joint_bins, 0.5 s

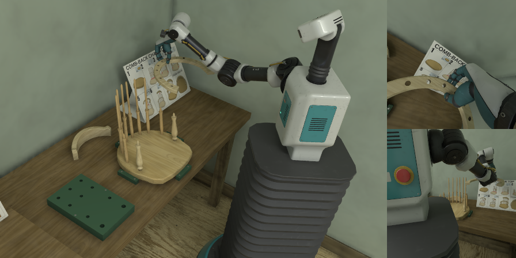R joints 46 45 75 24 -100 24, 500 -588 316, -15 11 -98, 74 -65 -18, 23, tips 15 26 124, 24 64 125, 6 64 125, -10 43 56, -22 41 51. Torso joints 348. Base. Camera 559 1177 1244, -11 -79 -60, -99 5 12

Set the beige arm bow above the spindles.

179 70 105 67 101 114 21 128 128 128 128 128 128 128 128 128 128 128 128 128 128 128 128 128 128 128
